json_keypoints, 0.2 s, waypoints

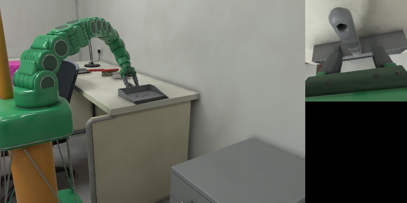R 680 337 799, 3 -58 -81, 100 4 0, 64. Camera -97 -1087 1188, 53 80 -30, 84 -55 1
{"arm": {"points": [677.2, 406.6, 896.3, 638.3, 335.0, 798.8, 722.2, 338.6, 798.9]}}

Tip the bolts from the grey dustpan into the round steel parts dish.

{"arm": {"points": [676.2, 395.6, 882.2, 637.6, 324.1, 784.4, 721.5, 327.9, 784.6]}}
